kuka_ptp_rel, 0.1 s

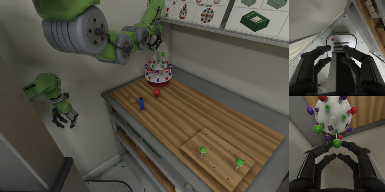R joints 19 55 17 41 141 131 4, 703 -370 245, 19 9 -98, -38 92 1, 18, tips 18 -16 147, 18 18 147, -18 8 144, -18 -9 144. L joints -39 -55 55 101 44 -125 173, 242 70 25, 0 0 -100, 0 -100 0, 29, tips 18 23 147, 18 -22 146, -18 -22 146, -18 23 146. Torso joints 734. Base. Camera -320 -386 619, 80 7 -60, 5 -100 -6

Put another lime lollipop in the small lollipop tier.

R: PTP_REL {A1 -0.02, A2 -0.16, A3 -0.17, A4 0.19, A5 0.39, A6 -0.51, A7 0.24}
R: GRIP(3.0)
L: PTP_REL {A1 0.05, A2 0.02, A3 -0.01, A4 -0.01, A5 0.01, A6 0.00, A7 -0.05}
L: GRIP(29.3)
